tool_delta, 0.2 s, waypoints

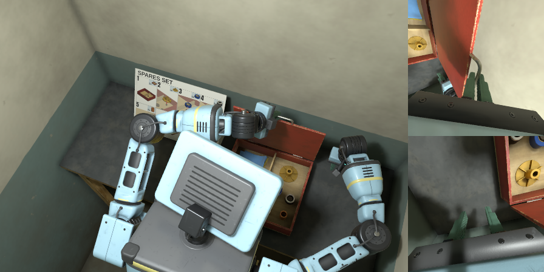R 413 1446 595, -1 100 0, -92 -1 40, 40. L 156 1173 689, 57 63 52, 26 -74 62, 7. Base. Camera 1591, -7 88 47, 100 8 0

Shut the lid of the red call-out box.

R500500500 L489457472509499496494 B500500500
